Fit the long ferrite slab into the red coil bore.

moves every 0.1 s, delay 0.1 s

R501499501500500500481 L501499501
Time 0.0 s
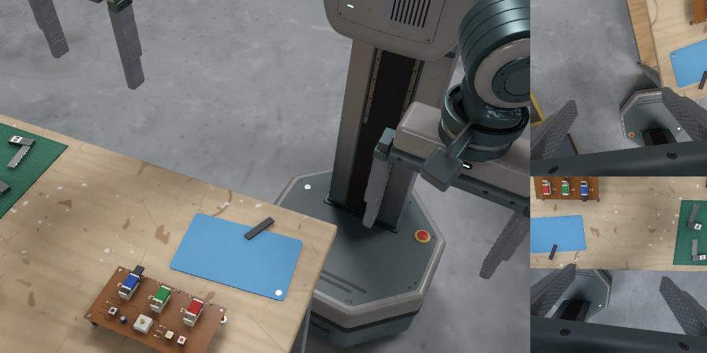C549 R443609398500600500413500549128e412556476 L549624336500600500413500550128e633570336

R507505500
R517513498500500500470
R529525495500502500500
R540535493500504500481
R547543492500506500500
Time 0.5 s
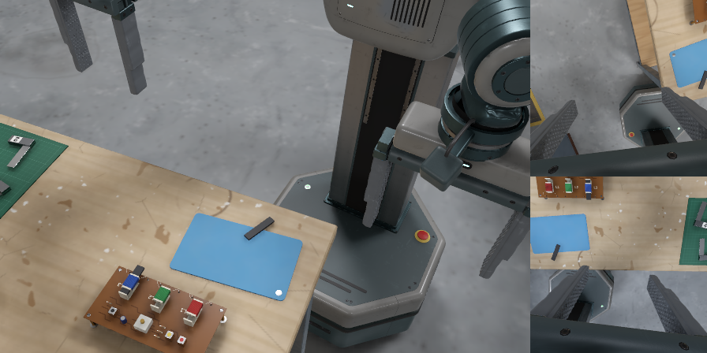C549 R449614397500600500414500550074e412557474 L549624336500600500413500550128e633570336

R551546491500507500481e507510466
R552547491500508500500e509510463
R551546491499508500481e511511461
R551547492499508499500e513514459
R550547491499508499500
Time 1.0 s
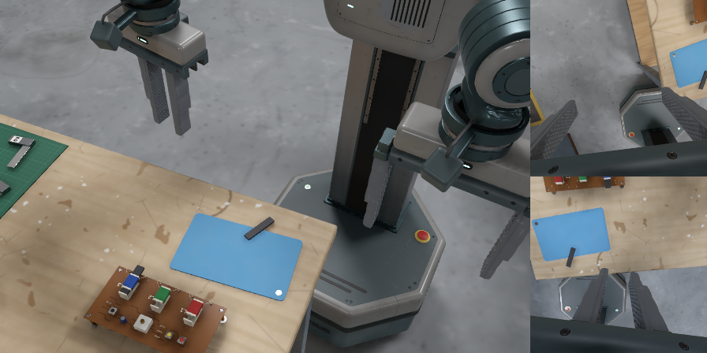C549 R469633393499600500419499559032e415560460 L549624335500600500413500550128e633570336

R550548491500508499500
R549549491500507499500
R549549492500507499500
R548550493499507500500
R545548493499508500500
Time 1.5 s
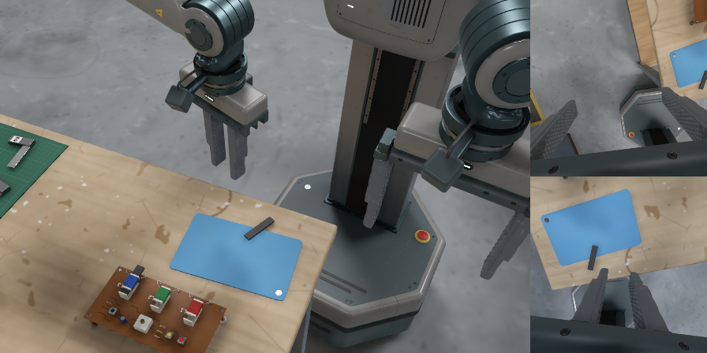C549 R489653389500600501426499568032e423568442 L549624335500600500413500549128e633570336

R542546494499508500500e524526461
R535540495499506499500e522524468
R527532496499504499500
R517521498
R509511499
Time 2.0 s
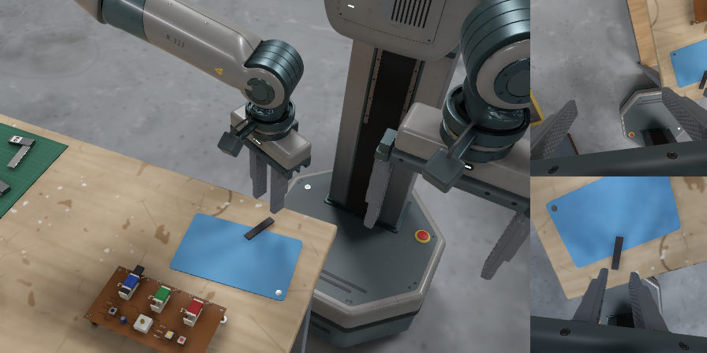C549 R504670386500600500433500574032e433578426 L549624335500600500413500550128e633570336

hold
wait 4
R500498502
hold
hold
hold
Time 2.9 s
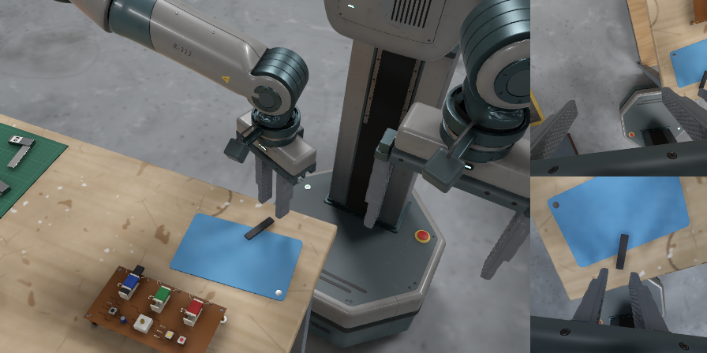C549 R506672386500600500433500574032e434580425 L549624335500600500413500549128e633570336

R499501502
R499510501500501500500
R498521501
R499526501
R499524501
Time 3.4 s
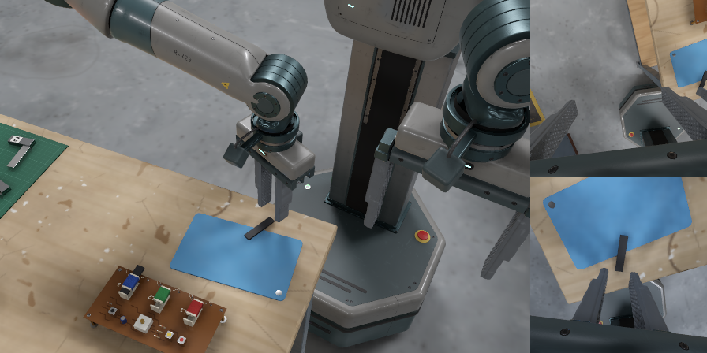C549 R505676386500600500434500575032e434582424 L549624335500600500413500550128e633570336

R500516501
R500510501
hold
hold
hold
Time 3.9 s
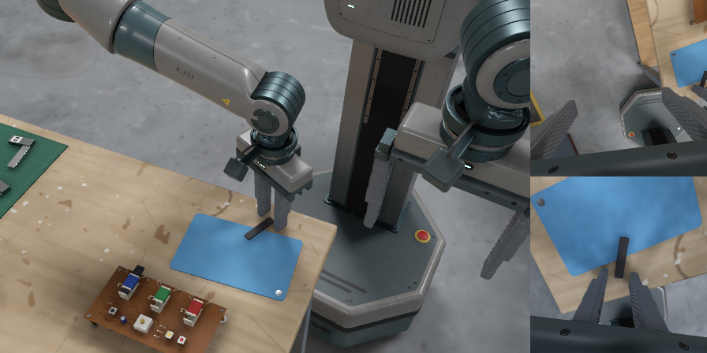C549 R505682386500600500434500575032e434587424 L549624335500600500413500550128e633570336

R500500501500500500468
hold
hold
hold
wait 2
R498492499500498500500
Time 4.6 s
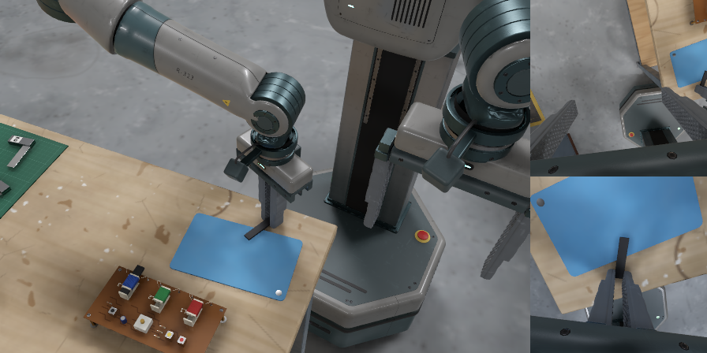C549 R505682386500600500434500575012e434587424 L549624335500600500413500550128e633570336

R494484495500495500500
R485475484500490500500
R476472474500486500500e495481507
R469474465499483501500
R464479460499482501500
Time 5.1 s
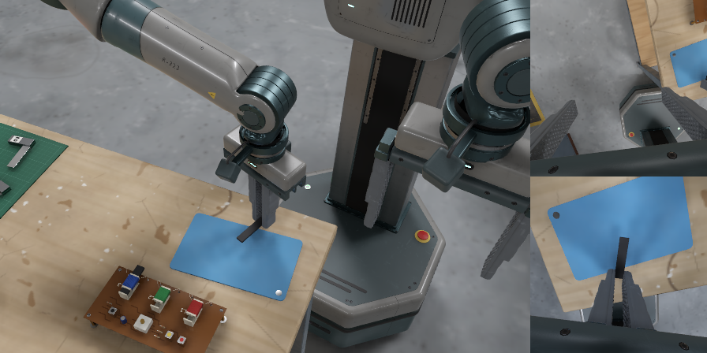C549 R500675380500600500425500567012e433583425 L549624335500600500413500550128e633570336

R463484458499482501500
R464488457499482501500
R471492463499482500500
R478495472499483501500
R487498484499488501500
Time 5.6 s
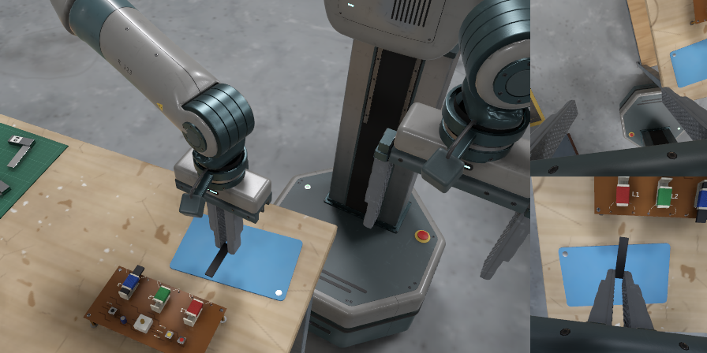C549 R486669363500600500411500545012e433581426 L549624335500600500413500549128e633570336

R494498492499493501500
R498499498
hold
hold
R500503500496501501500e500500500
R501506498493501502500
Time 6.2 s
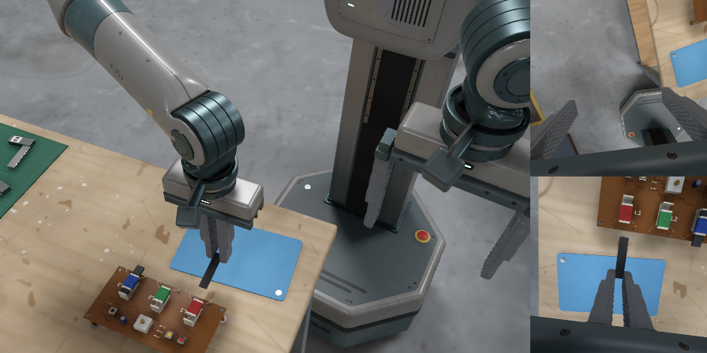C549 R484669360499600499407499538012e433581425 L549624335500600500413500550128e633570336

R501508498490501503500
R501507498490501503500
R501504497493501502500
R500502496
hold
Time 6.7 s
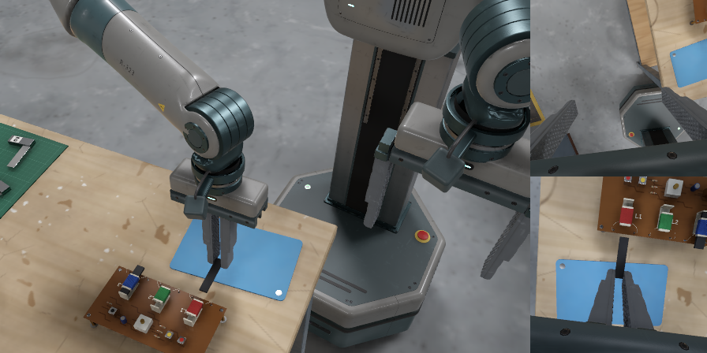C549 R484672359496599488408501539012e432581427 L549624335500600500413500550128e633570336

R499500499
hold
hold
R499499499
R498499497500500501500
R498499496
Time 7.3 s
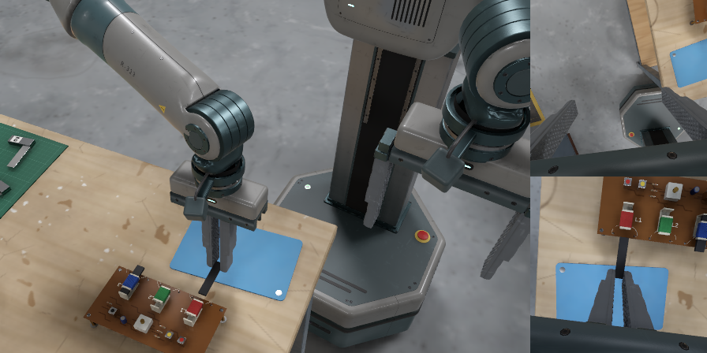C549 R484672358495599487408501539012e432582426 L549624335500600500413500550128e633570336

R498499495
R498499496
R498499496
R497499497
R498499497
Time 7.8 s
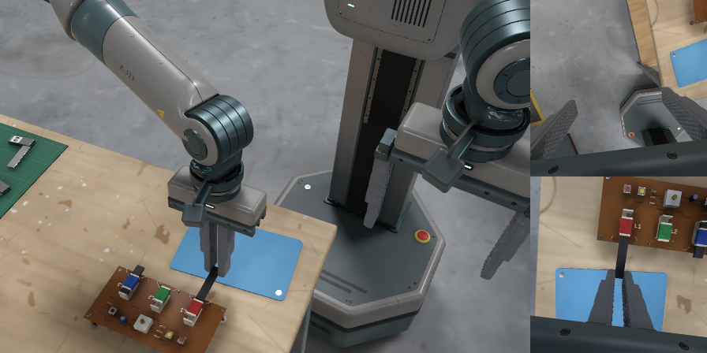C549 R483673355495599487408500539012e433582425 L549624335500600500413500550128e633570336

hold
hold
hold
hold
R498499499
R497499496
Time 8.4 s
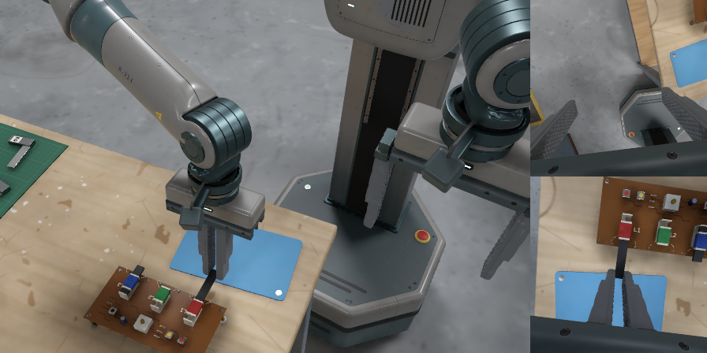C549 R483673354494599487408500539012e433582425 L549624335500600500413500550128e633570336

R496499493
R495499491
R495499490e505500495
R495499490
R495499491
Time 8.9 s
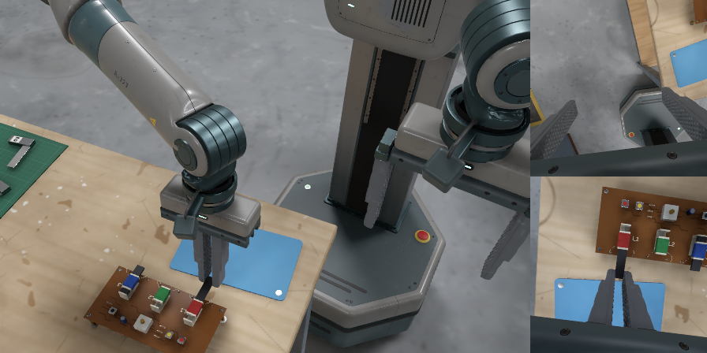C549 R481673351495599487408500539012e434583424 L549624335500600500413500549128e633570336

R496499492
R496499493
R497499495
hold
hold
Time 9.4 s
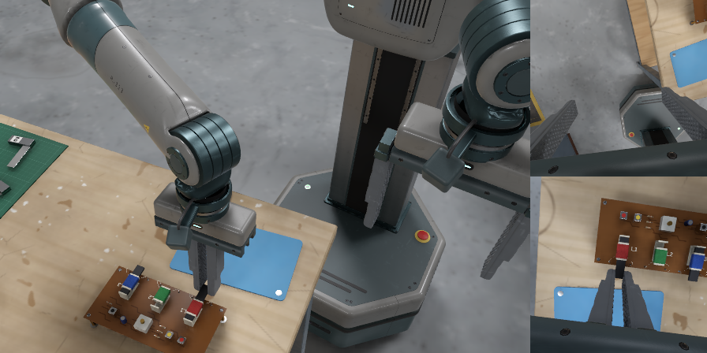C549 R480672347495599488408500539012e436583423 L549624335500600500413500550128e633570336

hold
hold
R499499500499500500518
hold
hold
hold
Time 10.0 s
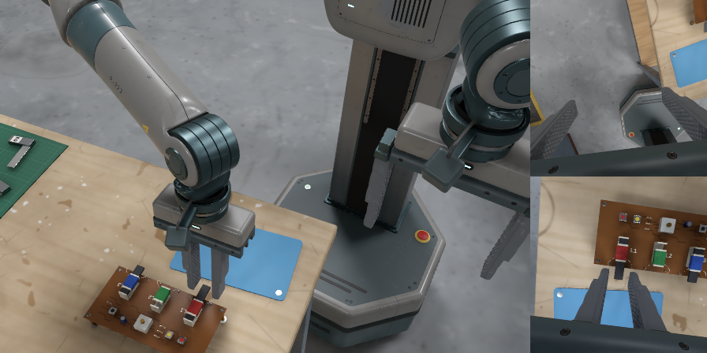C549 R480672347495599487408500539030e436583423 L549624335500600500413500550128e633570336

R500498502
R501491505
R503482509
R506468515
R509458521
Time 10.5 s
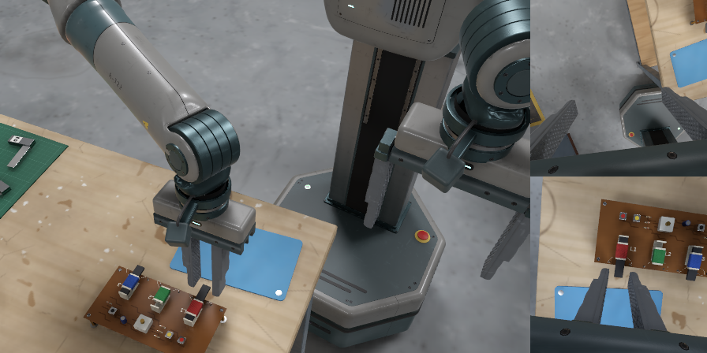C549 R480670348495599487408500539030e435581423 L549624335500600500413500549128e633570336

R510455523e495470512
R509460522e497473510
R506472515e499482506
hold
R501495504
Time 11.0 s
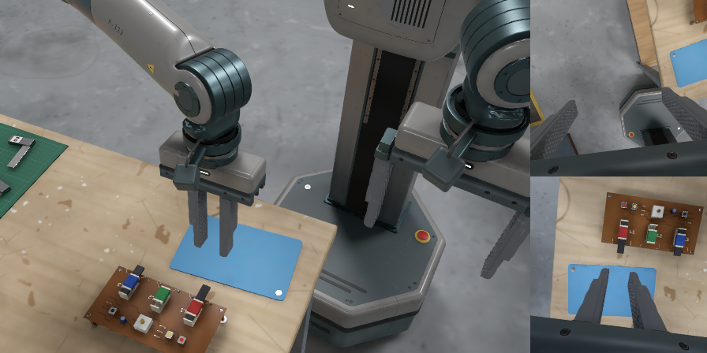C549 R483655356494599486408500539030e433571428 L549624336500600500413500549128e633570336

hold
hold
hold
hold
hold
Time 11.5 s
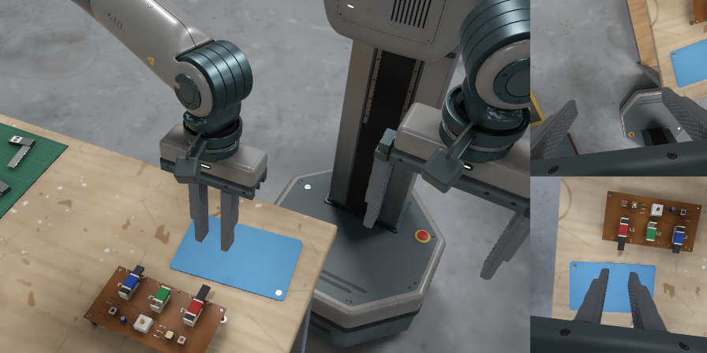C549 R484654356495599487408500539030e433570428 L549624335500600500413500550128e633570336

hold
hold
hold
hold
hold
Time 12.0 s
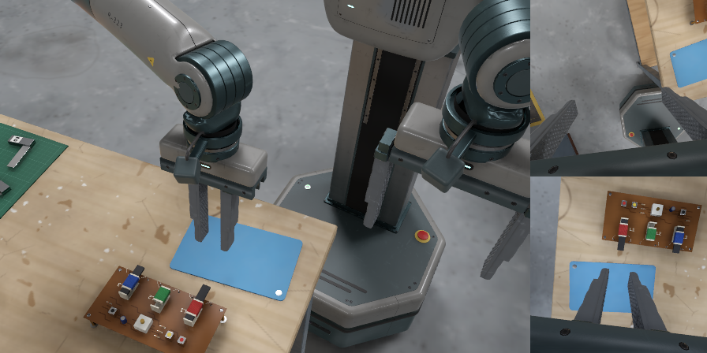C549 R484654356495599487408500539030e433570428 L549624335500600500413500550128e633570336

done
